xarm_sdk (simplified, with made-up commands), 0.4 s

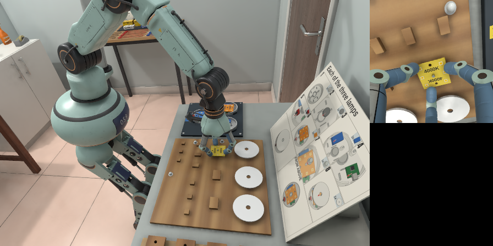R 500 -197 31, -1 0 -100, 70 71 0, 44, tips 0 -30 146, 26 15 147, -26 15 147. Base. Camera 596 -784 617, -25 75 -61, 97 20 -14
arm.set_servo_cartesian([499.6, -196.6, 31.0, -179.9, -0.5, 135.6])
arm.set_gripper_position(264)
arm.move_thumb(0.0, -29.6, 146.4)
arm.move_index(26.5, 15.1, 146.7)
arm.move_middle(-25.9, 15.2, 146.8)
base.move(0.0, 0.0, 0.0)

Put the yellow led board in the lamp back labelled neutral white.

arm.set_servo_cartesian([499.4, -196.5, 39.0, -179.8, -0.5, 135.6])
arm.set_gripper_position(176)
arm.move_thumb(0.0, -21.6, 143.7)
arm.move_index(15.7, 9.2, 142.8)
arm.move_middle(-15.2, 8.4, 143.0)
base.move(0.1, -0.2, 0.0)
